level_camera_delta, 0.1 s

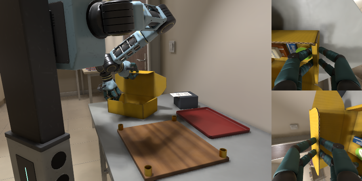R -16 172 1129, 52 33 79, -19 94 -27, 0, tips 18 -7 130, 19 7 131, -19 8 131, -19 -7 131. L -142 345 1167, 20 97 12, -82 10 57, 4, tips 19 10 130, 19 -10 131, -19 -10 130, -19 11 131. Base. Camera 401, -1 24 97, 100 4 0

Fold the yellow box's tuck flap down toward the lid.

R500502502499500500501t500508497i500483491m500484492r500516492 L500500500500500500496t500491496i500517491m500515493r500485493 B500500500
